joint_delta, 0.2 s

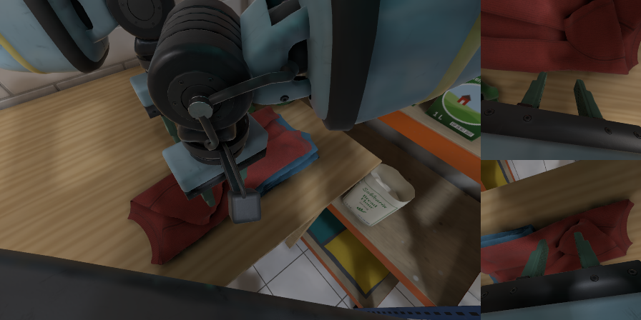R joints 149 3 -101 109 -68 73 -122, 357 59 935, 4 0 -100, -67 74 -3, 43. L joints 130 39 -88 109 103 -92 -68, 468 146 936, -6 -8 -99, -66 75 -2, 45. Torso joints 340. Base. Head 9 54. Camera 208 11 1230, 58 9 -81, 15 -99 0

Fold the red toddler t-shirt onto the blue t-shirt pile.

R494459506486501502511499 L492545505559501507527498 B500500500
